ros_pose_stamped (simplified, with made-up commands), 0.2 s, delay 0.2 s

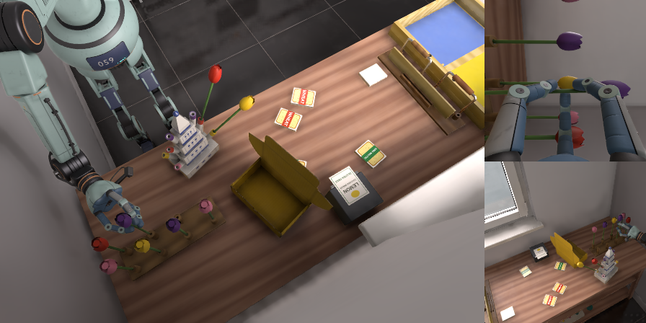R 712 -143 211, 95 30 0, 15 -48 87, 19, tips 0 -23 146, 20 10 147, -7 4 144. Base. Camera 984 46 1007, -32 16 -93, 52 86 -3
pose: {position: {x: 0.7116, y: -0.1434, z: 0.2110}, orientation: {x: 0.551, y: 0.444, z: 0.659, w: 0.256}}
gripper: {position: 0.0193}
thumb: {thumb_x: 0.0000, thumb_y: -0.0227, thumb_z: 0.1464}
index: {index_x: 0.0199, index_y: 0.0103, index_z: 0.1467}
middle: {middle_x: -0.0068, middle_y: 0.0039, middle_z: 0.1445}
base: {forward: 0.0000, left: 0.0000, turn_left: 0.000}

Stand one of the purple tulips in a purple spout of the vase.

pose: {position: {x: 0.7090, y: -0.1386, z: 0.2147}, orientation: {x: 0.549, y: 0.446, z: 0.660, w: 0.253}}
gripper: {position: 0.0164}
thumb: {thumb_x: 0.0000, thumb_y: -0.0225, thumb_z: 0.1463}
index: {index_x: 0.0189, index_y: 0.0109, index_z: 0.1465}
middle: {middle_x: -0.0045, middle_y: 0.0028, middle_z: 0.1429}
